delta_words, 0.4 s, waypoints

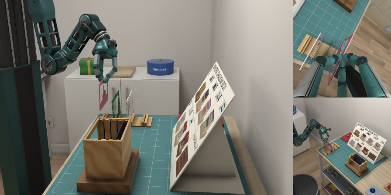R -172 311 1264, -6 89 -44, -100 -2 9, 0, tips 0 -9 152, 5 3 150, -5 3 151. Camera 503, 0 29 96, 100 1 0

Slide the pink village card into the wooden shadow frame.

R right 10 up 46 near 88 tipleft 1 open 49t500535473i464479461m537479458
